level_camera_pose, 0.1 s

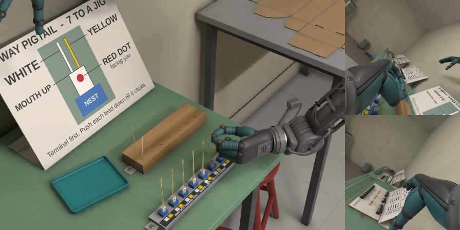R -309 536 898, -27 91 -31, -61 -41 -68, 96, tips 15 -12 123, 21 106 124, 4 106 125, -13 107 122. L 79 819 902, -93 2 37, 37 13 92, 0, tips 19 -40 106, 21 -50 108, 6 -45 62, -10 -43 56. Base. Camera 941, -1 64 77, 100 1 0
R423634475473591469439459432096t500500500i500500500m500500500r500500500 L520705476407502537537513592000t500500500i500500500m500500500r500500500 B500500500

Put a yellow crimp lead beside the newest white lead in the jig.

Lt499497499i500504497
